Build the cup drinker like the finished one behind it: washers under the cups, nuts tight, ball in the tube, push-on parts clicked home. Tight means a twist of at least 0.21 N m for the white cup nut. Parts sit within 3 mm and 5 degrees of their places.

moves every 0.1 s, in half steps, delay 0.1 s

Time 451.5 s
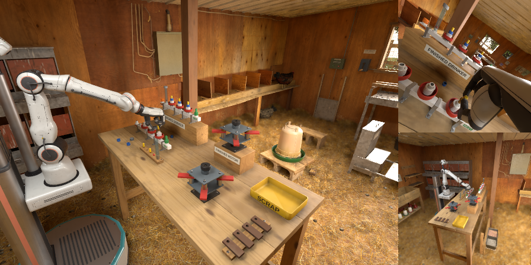C524 R435632559519597516575476561000t524552654i526579656m509564589r485560580l469559572e310544492

R505502506486500517500
R510504507483500520500
R509502504485500519500
R506500502490500510500
hold
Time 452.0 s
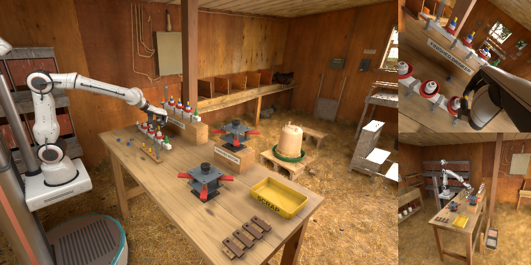C524 R437633560504600504577494563000t524552654i526579656m509564589r485560580l469559572e318545495

R498496499
hold
hold
hold
R498506499
R500514497
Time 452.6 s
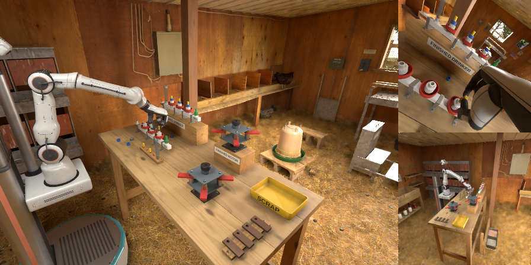C524 R437633560504600503577495563000t524552654i526579656m509564589r485560580l469559572e318545495

R500516497
R500510497
R498504499
hold
hold
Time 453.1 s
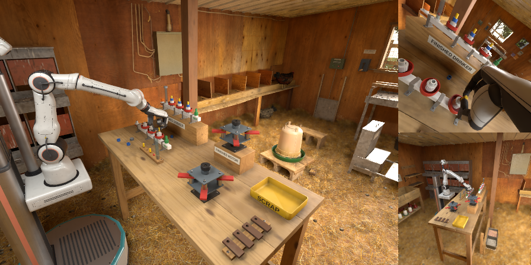C524 R437636559504600503577495563000t524552654i526579656m509564589r485560580l469559572e319545496

hold
Rt501505498i501495498
Rt499500500i500499500
R498500499t500499500i500501500
Rt500499500i500502500
Rt500498500i500502500
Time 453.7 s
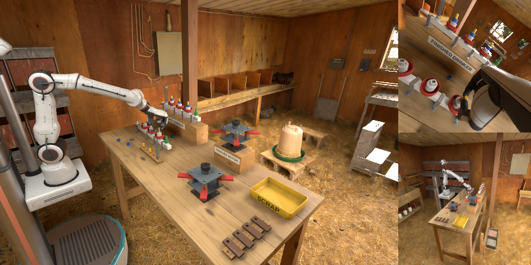C524 R436636559504600503577495563000t524551654i526580656m509564589r485560580l469559572e319545496

Rt500497500i499503500
R501498498t500496500i499503500
Rt500498500i499503500m500499504r500499502l500499502
Ri500502500m500498509r501496505l500499505
Rm500497511r500498508l500498504
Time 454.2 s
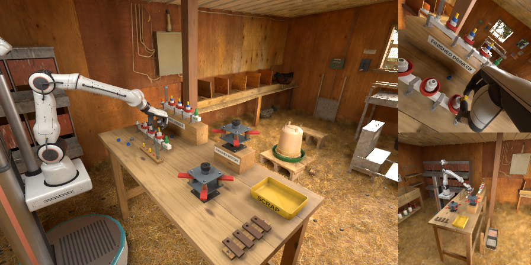C524 R437636559504600503577495563006t524547654i525584656m509564589r485560580l469559572e319545496

Ri500501500m499499510l501498507
Rm499500503r500500503
Rm500500503r500500503l500501504
Rm500501503r500500503l501500502
Rr500500503l501500502
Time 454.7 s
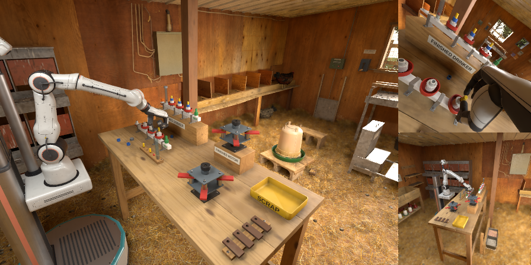C524 R437636559504600503577495563006t524547654i525587656m509561602r486557589l469557582e319545496

R498486499m500501502r500500503
R498462499r500500503l500499501
R489450495500498500500t500496501i499504500
R473458486500492500500l501499501
R453478477500486500500t501497500
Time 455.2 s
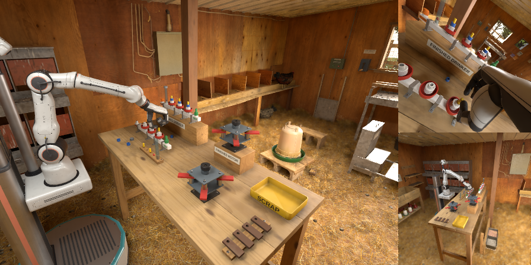C524 R436629559504600503577495564008t524546654i525588656m509562605r486557593l469556584e317545495

R432498465500480500500
R423524460500476500500
R426550463499476502500
R439572469499480504500
R459584479500488503500
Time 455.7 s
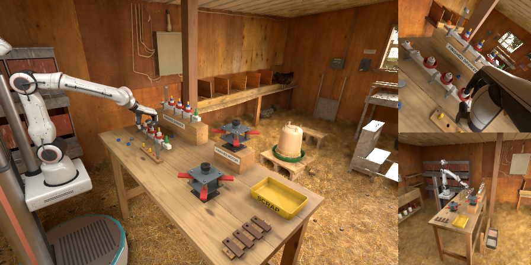C524 R418632551505600504564494577012t525543654i524591657m509562605r486557594l470555585e303544490

R476582486499492502500
R489560492
R495538497
R498520499
R498510499
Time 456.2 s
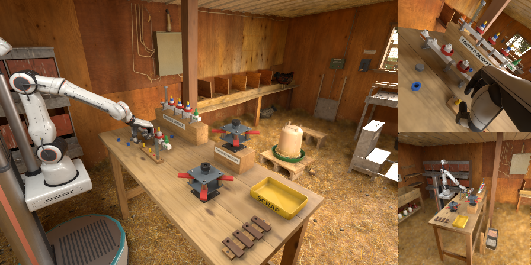C524 R412649548504600504558494581012t525543654i524591657m509562605r486557594l470555585e304544490

hold
hold
hold
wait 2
R502516504t500502500i500499500
R504532505t500505499i501497499m500500499r500500499l500500499
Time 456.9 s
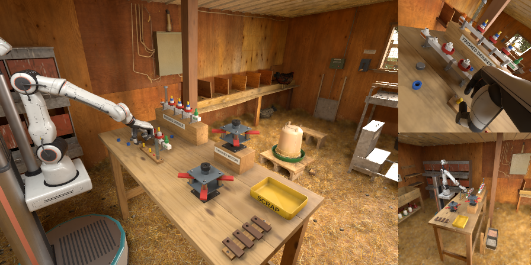C524 R412651548504600504558495581012t525543654i524591657m509562605r486557594l470555585e305544490

R502532504t499503500i500498500m499500500r499500500l500500501
R500522500t500501499i500498499r500500499l500500499
R498510499t501504499i501495498m500500497r500500497l500501497
Rt501509497i501491496m501500495r500500496l501500496
R500498500t500499501i500500501m500500502r500500502l500500501
